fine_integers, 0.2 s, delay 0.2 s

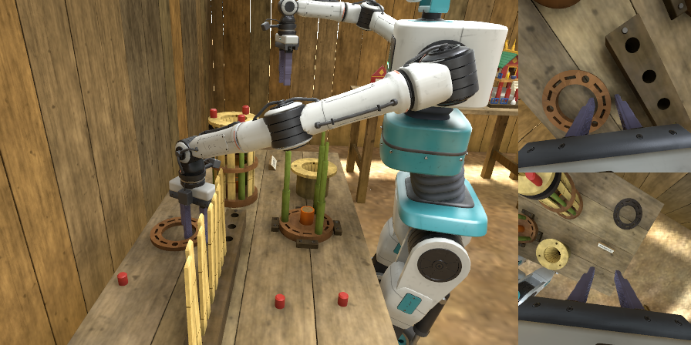R 497 -383 348, 0 0 -100, 51 -86 0, 48. L 595 228 18, 0 0 -100, -98 21 0, 48. Base. Camera 191 1016 608, 25 -88 -41, -96 -28 2
49749,-38259,34807,30309,8236,-24,4768,59471,22801,1754,19688,-24437,9,4773,0,0,0

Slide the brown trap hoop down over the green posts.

49751,-38257,34805,30311,8236,-24,4768,59418,22811,1214,19694,-24450,20,1771,0,7,1
